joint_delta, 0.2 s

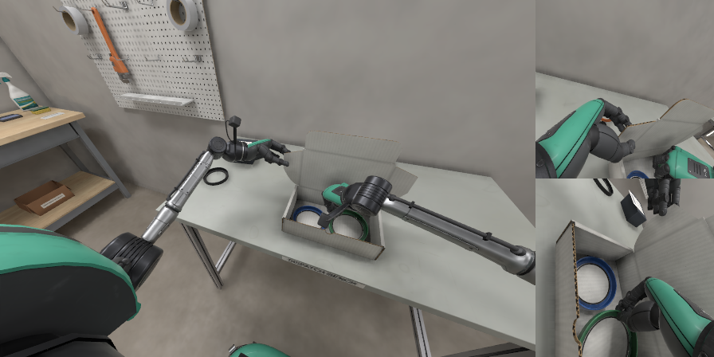R joints 72 32 -83 102 39 -61 26, 528 -15 906, 21 -21 -95, 71 71 0, 0, tips 15 41 125, 24 51 126, 6 53 125, -11 43 56, -22 42 51. L joints 29 32 -7 91 84 -58 27, 582 166 1030, 1 -92 -40, -100 -1 0, 19, tips 15 -29 125, 24 -62 126, 6 -64 125, -10 -40 66, -21 -39 60. Torso joints 293. Base. Camera 115 33 1358, 70 31 -64, 38 -93 -3

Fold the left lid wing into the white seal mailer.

R482494492485479518504500t512546469i493478489m499484491r500500500l500500500 L500500500500500500500490t500495500i500507500m500505500r500500500l500500500 B500500500
